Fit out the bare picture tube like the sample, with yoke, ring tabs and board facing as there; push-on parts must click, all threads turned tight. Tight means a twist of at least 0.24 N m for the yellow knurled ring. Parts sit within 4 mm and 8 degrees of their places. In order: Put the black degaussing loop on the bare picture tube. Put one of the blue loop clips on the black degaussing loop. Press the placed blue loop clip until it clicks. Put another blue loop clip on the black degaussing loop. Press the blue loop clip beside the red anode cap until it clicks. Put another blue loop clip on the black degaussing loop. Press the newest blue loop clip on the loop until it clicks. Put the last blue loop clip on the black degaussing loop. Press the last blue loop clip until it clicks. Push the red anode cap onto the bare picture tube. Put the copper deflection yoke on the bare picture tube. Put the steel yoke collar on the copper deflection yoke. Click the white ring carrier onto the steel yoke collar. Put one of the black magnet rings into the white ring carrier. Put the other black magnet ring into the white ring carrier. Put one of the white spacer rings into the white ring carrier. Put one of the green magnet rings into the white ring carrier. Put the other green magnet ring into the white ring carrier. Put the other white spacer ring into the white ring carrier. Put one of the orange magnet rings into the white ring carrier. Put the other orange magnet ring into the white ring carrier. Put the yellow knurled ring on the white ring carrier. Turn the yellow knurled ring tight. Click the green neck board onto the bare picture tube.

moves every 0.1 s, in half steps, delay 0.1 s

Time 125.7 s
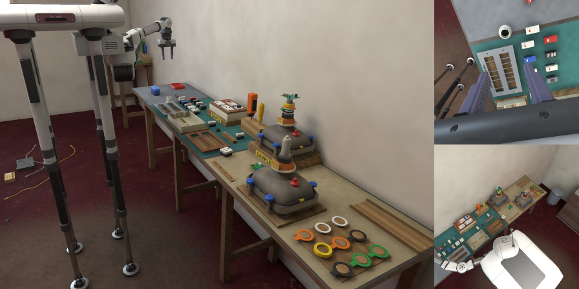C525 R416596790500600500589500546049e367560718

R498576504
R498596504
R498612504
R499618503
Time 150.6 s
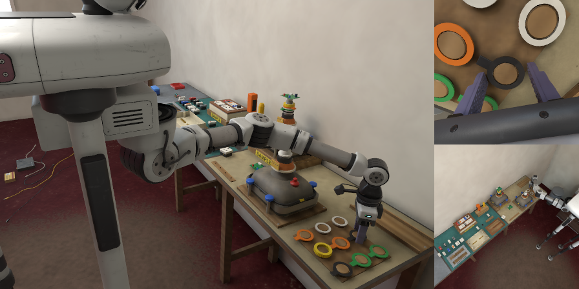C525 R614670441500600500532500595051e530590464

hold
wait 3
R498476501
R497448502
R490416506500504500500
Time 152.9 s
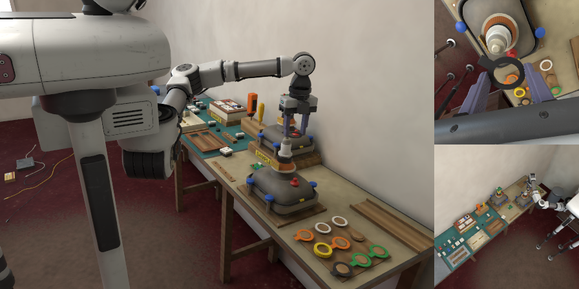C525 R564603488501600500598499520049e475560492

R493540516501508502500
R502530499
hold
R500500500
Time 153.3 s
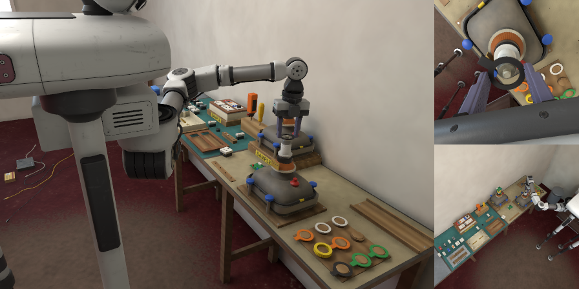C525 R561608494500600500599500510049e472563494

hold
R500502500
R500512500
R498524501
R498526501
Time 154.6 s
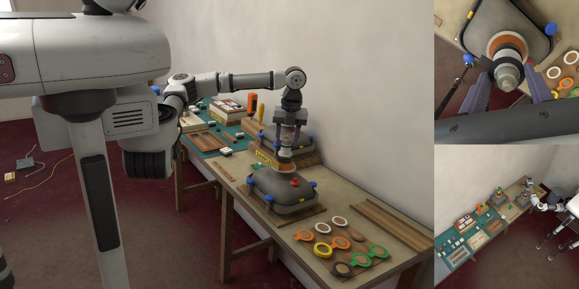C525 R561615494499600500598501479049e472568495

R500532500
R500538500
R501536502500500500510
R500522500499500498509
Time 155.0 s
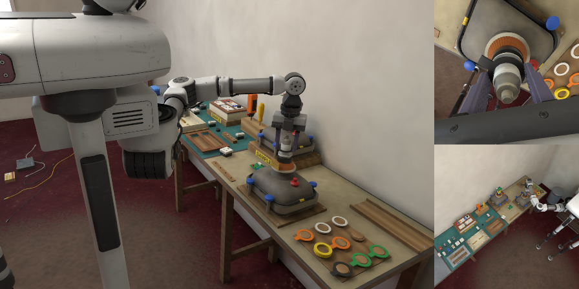C525 R561621494499600500595501469049e472571495

R500508500
hold
hold
hold
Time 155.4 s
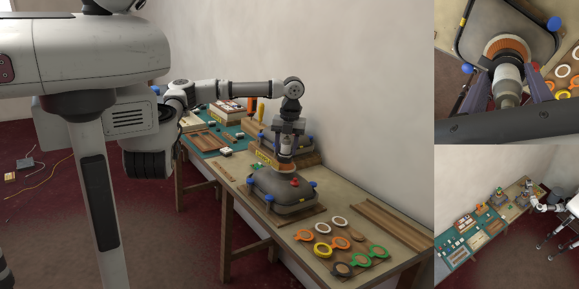C525 R561624494500600500595500469049e472572495

hold
hold
hold
hold
R501478495500496500500
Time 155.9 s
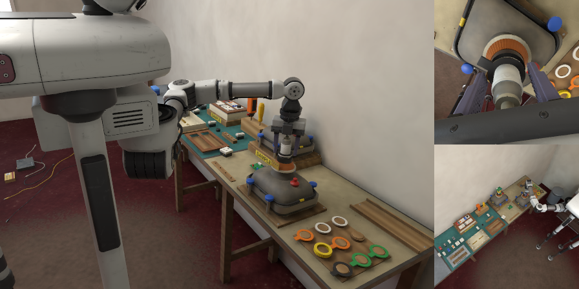C525 R561624494500600499595500469058e472573495

R501462483500492500504
R500476451501476502500
R500504416501460502500
R502528396500452500500
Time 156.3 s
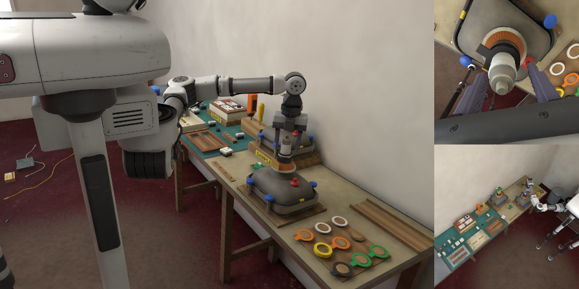C525 R561619489500600500597500477058e472569495

R505540389500448500500
R507544388500446500500
R511544388500444500500
R519546388498444501500
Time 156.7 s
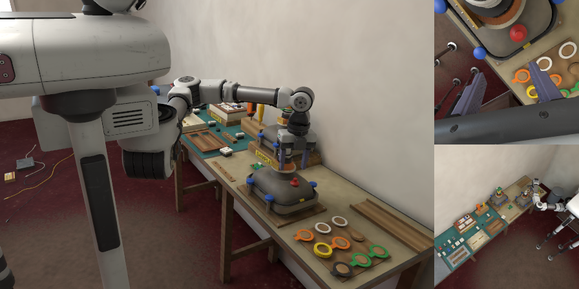C525 R563627466500600500599500514062e477570494

R525546391498444501500e570516484
R533546393500444500500e580522477
R540546396500444500500
R548546398500444500500
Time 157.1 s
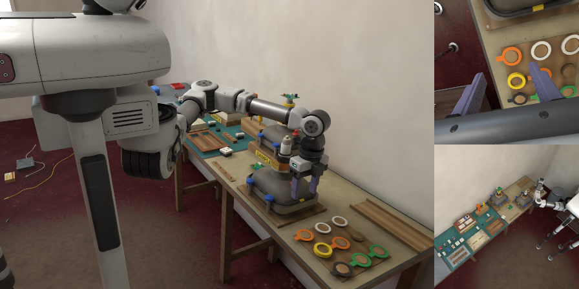C525 R568636443500600500585500553062e492573490

R555544401500444500500
R557544402499446498500
R558546406500446500500
R553552418500452500500
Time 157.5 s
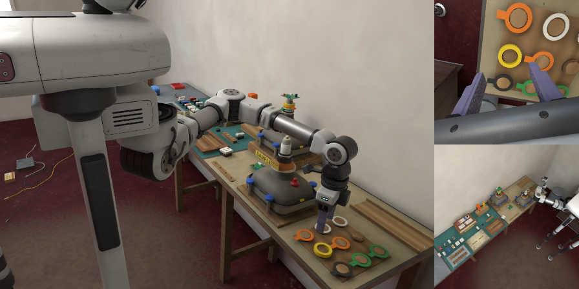C525 R580646421500600500557500582062e513577480

R542556435500462500500
R526554461499478498500
R511544484499490498500
R502526499
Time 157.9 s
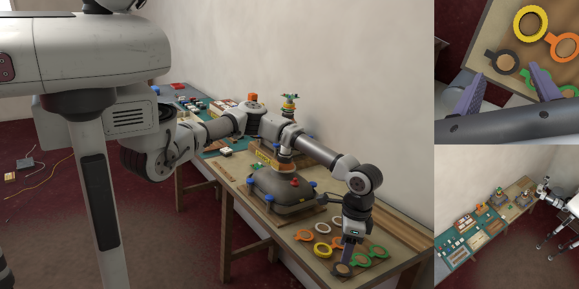C525 R589658407499600500533500594062e526583469

hold
hold
hold
R502520499502498499500
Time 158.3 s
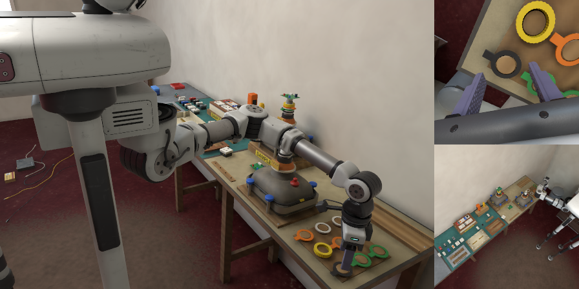C525 R589661407500600500531500595062e526585469

R503540498
R502546496500498500500
R501536497
R500522500500498500500
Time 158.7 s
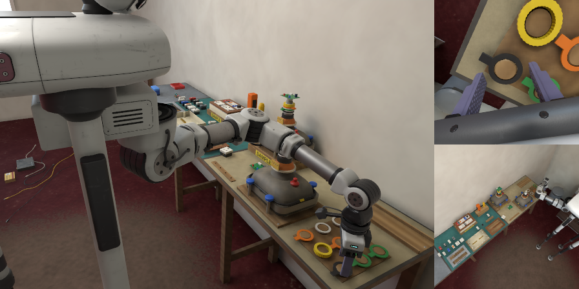C525 R590668407500600500530500595062e527588468

hold
hold
R499498498500500500476
hold
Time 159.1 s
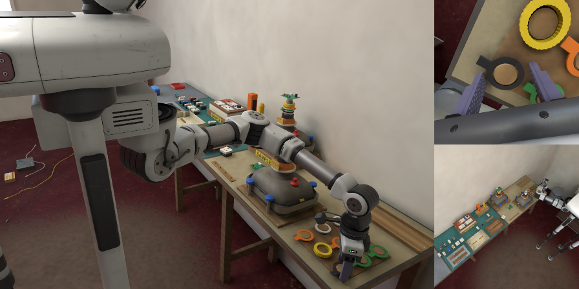C525 R590670407500600500529500596062e527590468

R500500500
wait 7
R500502500
hold
hold
R500480500e496496505
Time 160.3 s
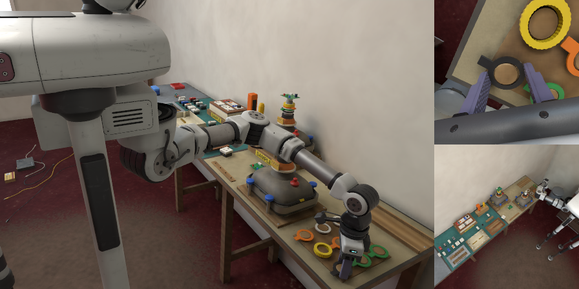C525 R589670407500600500529500596049e527589468

R499454505500502500500
R492430529500512500500
R484420554500522500500
R475422578500528500500
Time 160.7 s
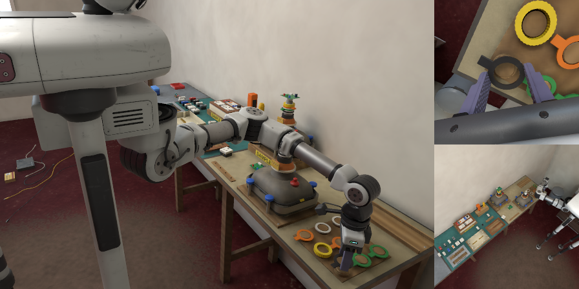C525 R589664408500600500531500595049e525586470

R472426592498534501500
R470430598498538501500
R470430598500538500500
R470430598500538500500
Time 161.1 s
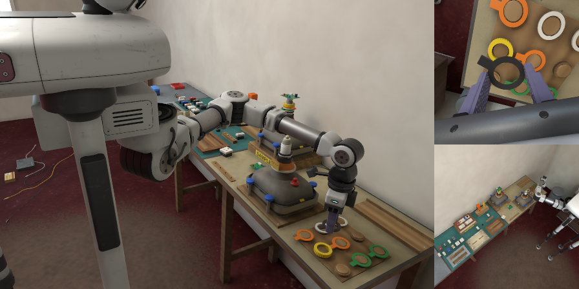C525 R583645427501600499554500584049e511576481

R470430598500538500500
R470430598501538502500
R470430598503538501500
R470430598500538500500
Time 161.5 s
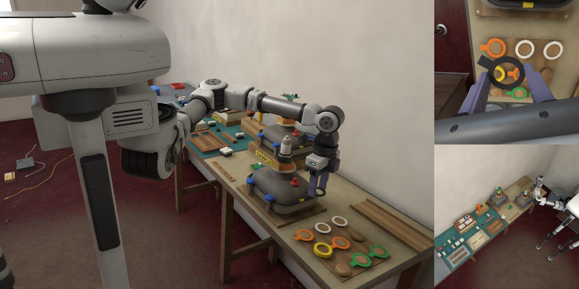C525 R577632446501600499573500568049e496569489

R469432599500536500500
R470432598500536500500
R470430598500538500500
R470430598500538500500
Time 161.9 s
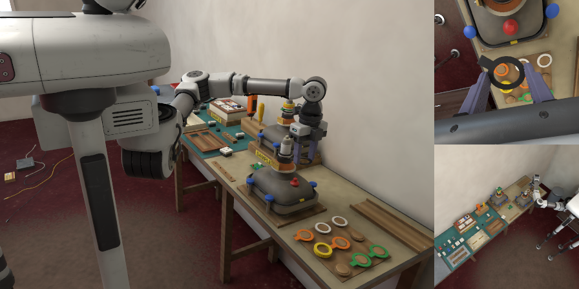C525 R569615469500600500590500543049e482564492

R471436595502538499500
R474464584503534501500
R479498569501526502500
R490526541500516500500
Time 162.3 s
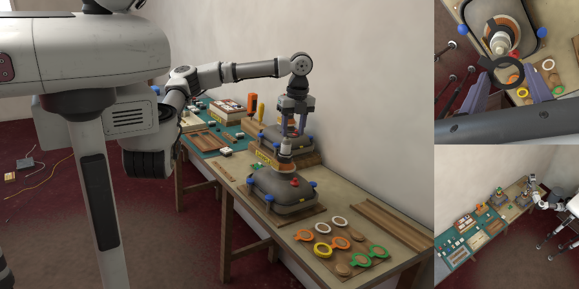C525 R563603489500600500599500517049e474561493

R497538514
R500528500
hold
hold
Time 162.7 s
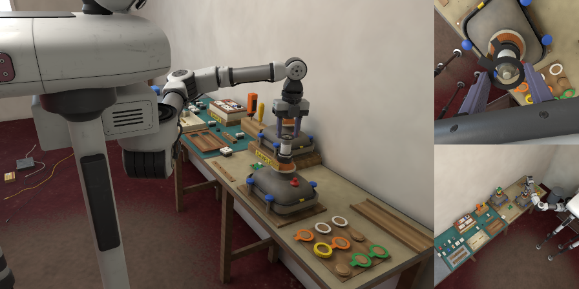C525 R561609494500600500599500510049e472565494

hold
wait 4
R501510497
R501522497501502502500
R499526498
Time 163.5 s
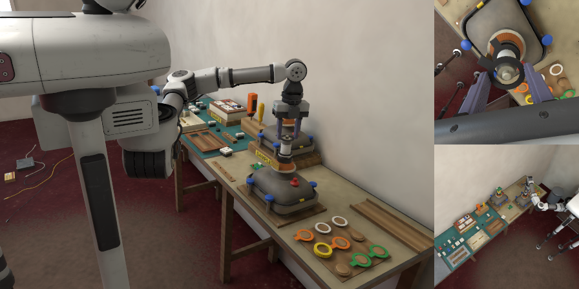C525 R561610494500600500599500510049e472565494

R500522500500502500500
R500516500499514498500
R500512500500530500500
R500508500500538500500
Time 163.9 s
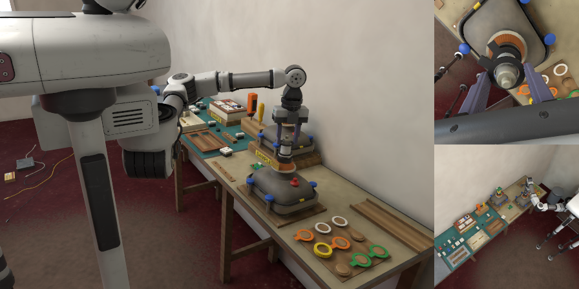C525 R561614494500600500600500502049e472567495

R500504500500538500500
R500502500500536500500
R500504500500534500500
R500516500500522500500
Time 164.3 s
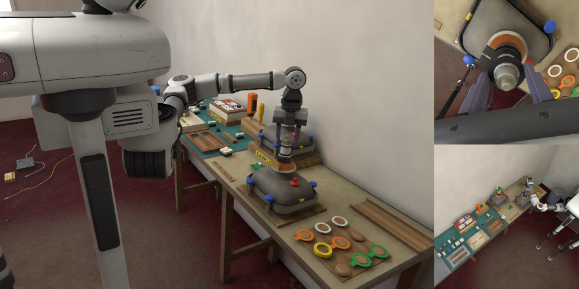C525 R561615494500600500597500475049e472569495

R500530500
R500536500
R500532500500500500510
R500520500500500500509
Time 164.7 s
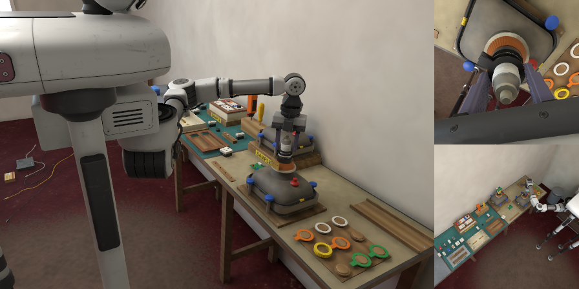C525 R561621494500600500595500468049e472572495

hold
R500502500
hold
hold
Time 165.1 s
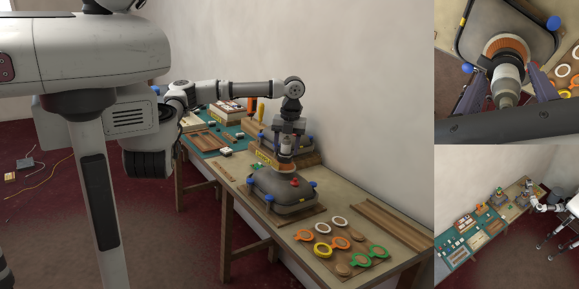C525 R561623494500600500595500468058e472573495

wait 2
R499478494
R494460483500500500503
R484478447e493492500
R475512412e483510503
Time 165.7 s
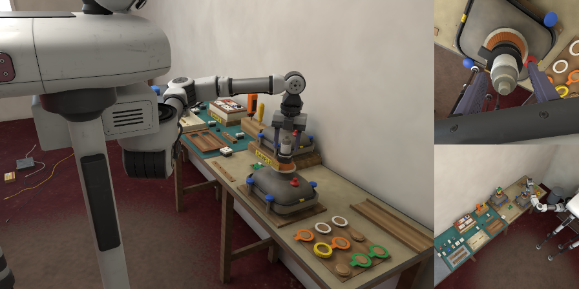C525 R560618491500600500595500469058e472571495

R474538392e490520503
R481548388
R502558391500500500500
R531562401
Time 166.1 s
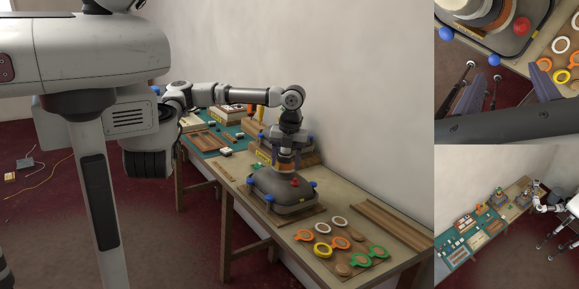C525 R556626468500600500595500468061e470574496

R565562423
R592558444
R607556461
R607560472499498498500
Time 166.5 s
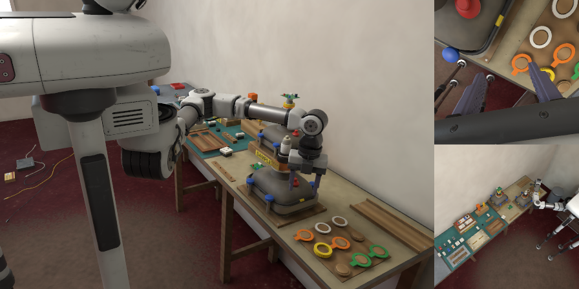C525 R572639453500600500595500468061e488579493

R587574482
R561584489
R532576495
R513556499
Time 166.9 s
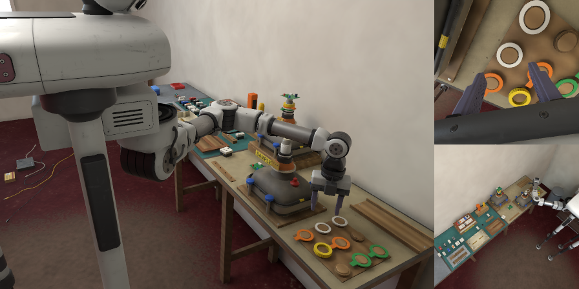C525 R588655449500600500595500469061e505587485

R504528502
R501510502500500500500
hold
hold
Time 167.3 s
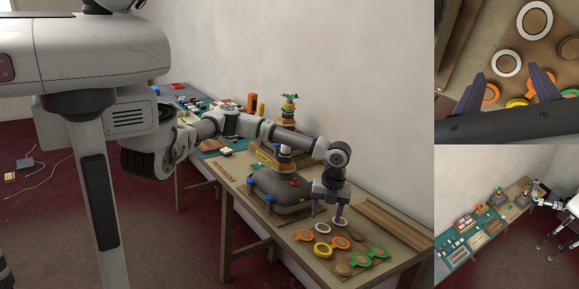C525 R589661449500600500595500469061e507590484

R500520500e497518499
R500538500
R499546498
R499538498
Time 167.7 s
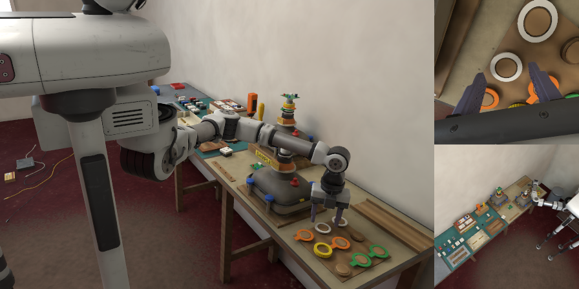C525 R589665449500600500595500469061e507593484

R500522500
hold
hold
R500500500500500500476
hold
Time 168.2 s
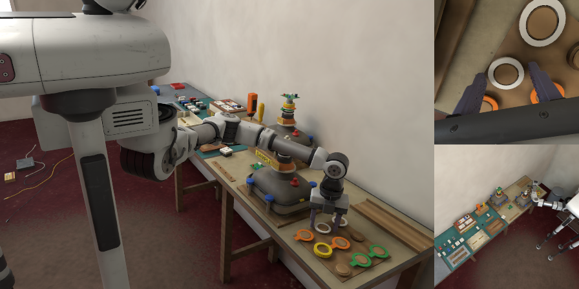C525 R589670449500600500595500469061e507596483

hold
hold
hold
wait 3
R498476501
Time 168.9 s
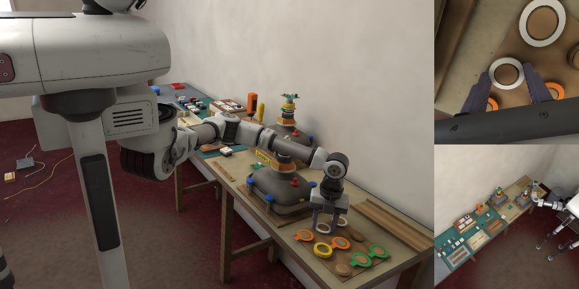C525 R589670449500600500595500469047e507596483

R498448501
R496418505
R493398511
R487386522
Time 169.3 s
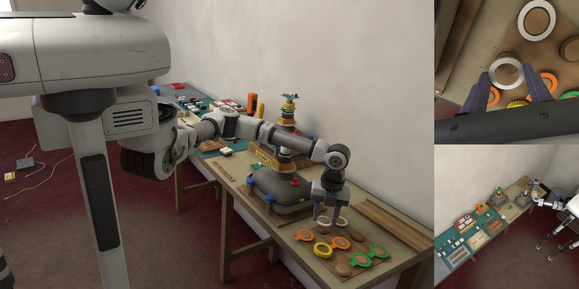C525 R588660449500600500595500469047e506591484

R480384533500498500500
R473388544500496500500
R466394556e453452519
R461402566499496503500e450462518
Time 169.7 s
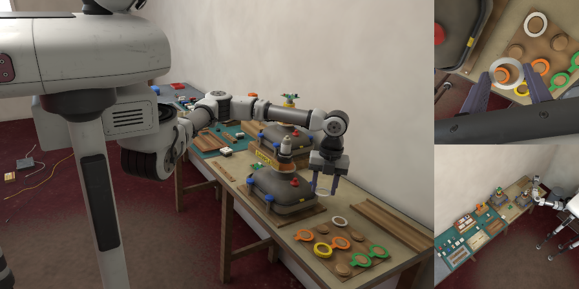C525 R584636456501600500596499471047e500578488

R456410574499494503500e445462517
R452420583500494500500
R450426587500494500500
R448426588500494500500e440456509
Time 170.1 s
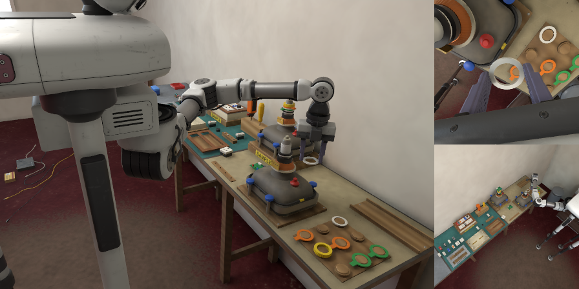C525 R576618469500600500596500474047e488569491

R450432584500494500500e440440501
R455460576
R462494565501496502500
R479524539
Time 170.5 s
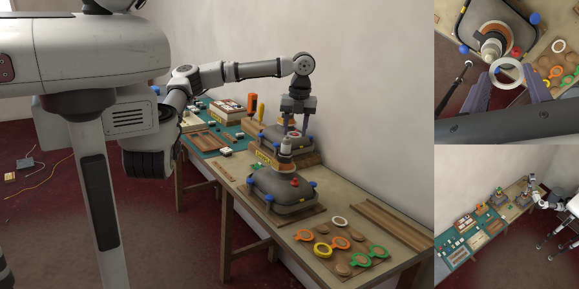C525 R564603489501600500598499478047e475560493

R494538513
R500528500
hold
R500502500
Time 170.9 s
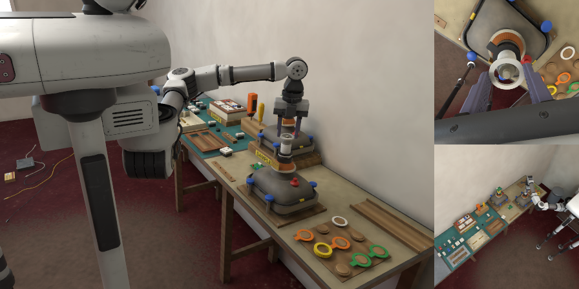C525 R561608494500600500598500479047e472563494

hold
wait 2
R500510500
R500520500497500499500
R500526500
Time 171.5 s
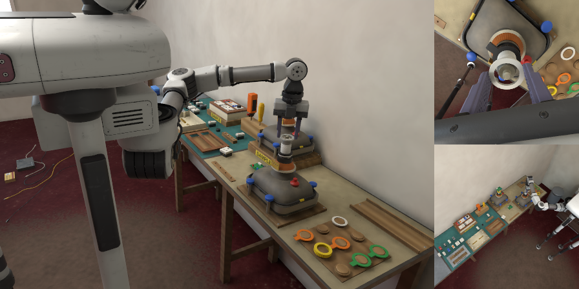C525 R561609494500600500598500479047e472563494

R500522500500498500500
R500516500500484500500
R500512500500470500500
R500508500500464500500
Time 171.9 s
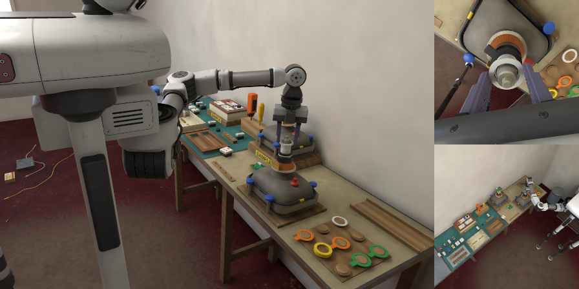C525 R561614494500600499599500484047e472566494

R500504500500462500500
R499502498500462500500
R499504498500466500500
R500514500500478500500
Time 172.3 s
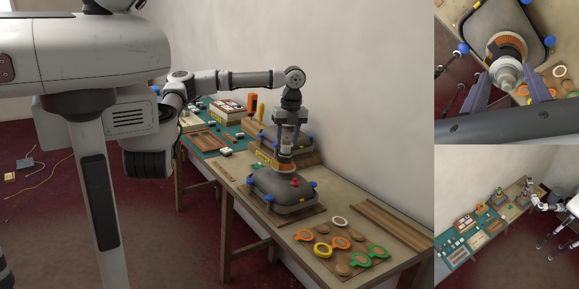C525 R561615494500600499599500511047e471565494

R501526502
R500532500
R500530500500500500510
R500518500
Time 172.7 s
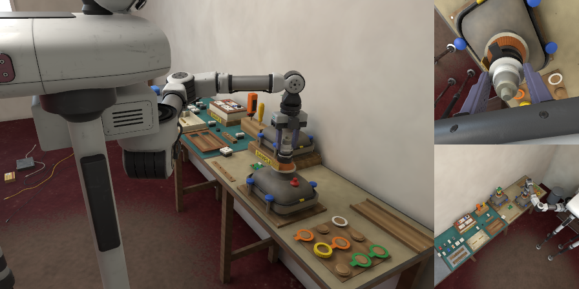C525 R561620494500600499598500521047e471567495

hold
hold
hold
hold
R502476499
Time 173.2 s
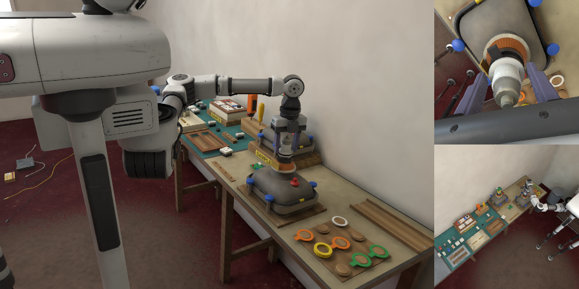C525 R561622494501600499598500521057e471568495

R504454491500502500505
R518452464500508500500
R533470431500512500500
R544508410500516500500
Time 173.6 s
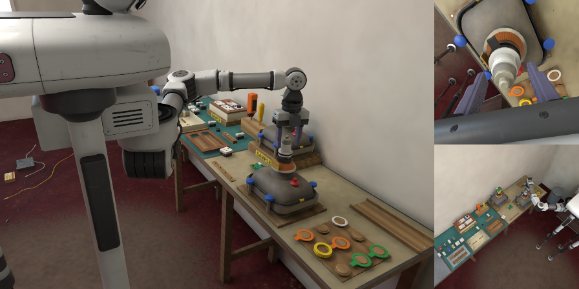C525 R563615491501600499598500519062e473564494

R549540403500518500500
R552558401500518500500
R554562400500516500500
R559560404500518500500
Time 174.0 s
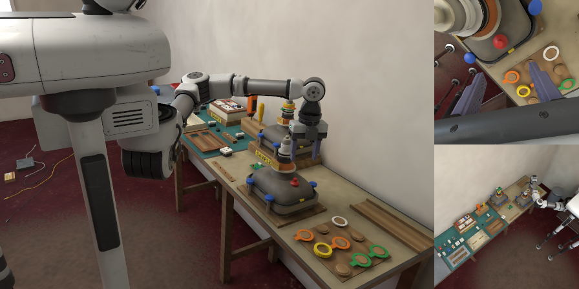C525 R573621471500600499600500506062e485566492

R563560408500518500500
R569560414500518500500
R577560418500518500500
R581560425500518500500
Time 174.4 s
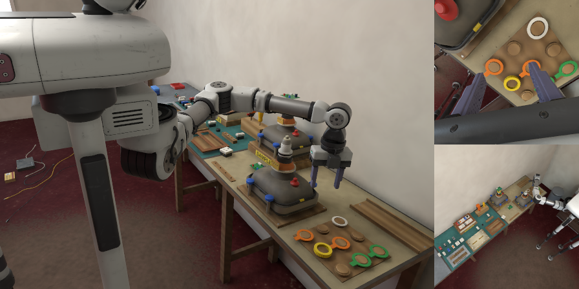C525 R587634451500600500600500493062e504572485

R586560429499518498500
R591558433501518497500
R593558437501518497500
R590556441501516497500
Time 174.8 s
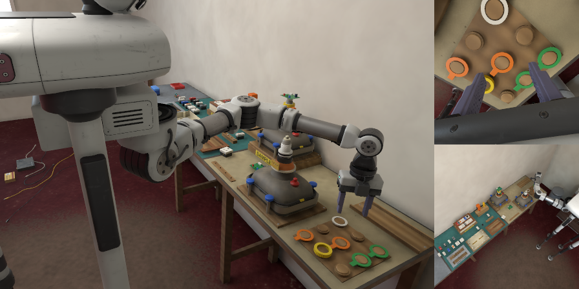C525 R605647436499600500598501480062e523580472

R578554448500514500500
R555546464499510498500
R531538481501506497500
R513522494
